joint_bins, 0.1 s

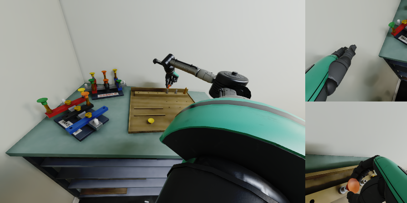R joints 70 92 -62 77 54 -83 78, 384 -738 969, -2 -2 -100, -3 -100 2, 28, tips 15 25 124, 24 68 125, 6 68 126, -10 42 58, -22 41 53. L joints 121 51 -69 125 89 -104 71, 392 125 1190, 0 1 -100, -100 0 0, 29, tips 55 -104 74, 27 -143 97, 4 -154 102, -18 -145 97, -39 -121 88. Torso joints 237. Base. Head -55 31. Camera 110 -74 1305, 41 -70 -58, -81 -57 11

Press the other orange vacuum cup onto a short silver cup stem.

127 127 128 127 128 129 129 35 128 128 128 128 128 128 128 128 128 128 128 128 128 128 128 128 128 128 128 128 128 128 78 128 128 128 128 128 128 128 128 128 128 128 128 128 128 128 128 128 128 128 128 128
